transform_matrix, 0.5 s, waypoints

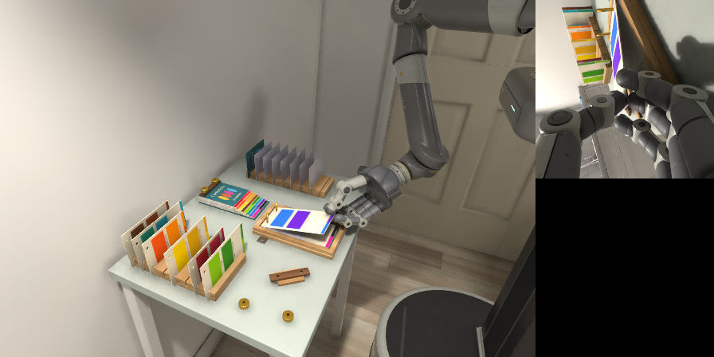R 474 162 64, 69 62 -38, -39 -14 -91, 0, tips 0 -11 175, 30 -1 173, 0 13 179, -30 -2 173. Base. Camera 369 869 599, 32 -79 -53, -93 -37 -1
matrix: 0.617 -0.385 0.686 0.474 -0.773 -0.136 0.619 0.162 -0.145 -0.913 -0.382 0.064; gripper: 0.000; thumb: 0.000 -0.011 0.175; index: 0.030 -0.001 0.173; middle: 0.000 0.013 0.179; ring: -0.030 -0.002 0.173
base: 0.000 0.000 0.000

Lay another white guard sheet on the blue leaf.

matrix: 0.620 -0.381 0.686 0.472 -0.772 -0.137 0.621 0.162 -0.142 -0.915 -0.379 0.064; gripper: 0.007; thumb: 0.000 -0.013 0.174; index: 0.030 0.004 0.174; middle: 0.000 0.016 0.178; ring: -0.030 0.002 0.173
